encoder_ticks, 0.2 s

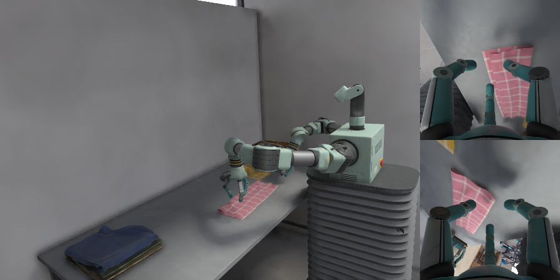R joints 87 43 -90 130 -129 76 70, 440 -65 856, 26 42 -87, -96 6 -26, 58, tips 0 -37 147, 33 19 146, -32 18 147. L joints 121 66 -121 108 -111 102 27, 437 391 894, 0 0 -100, 94 34 0, 56, tips 0 36 147, 31 -18 146, -31 -18 147. Torso joints 251. Base. Camera -325 1475 1492, 62 -75 -24, -78 -62 -8
3042,2532,1028,3522,576,2909,2839,58,0,-37,147,33,19,146,-32,18,147,3424,2795,676,3275,790,3206,2353,56,0,36,147,31,-18,146,-31,-18,147,251,0,0,2048

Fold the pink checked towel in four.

3082,2481,1000,3462,638,2934,2706,58,0,-37,146,33,19,146,-32,19,147,3431,2793,663,3275,796,3195,2357,56,0,36,147,31,-18,146,-31,-18,147,254,0,0,2048
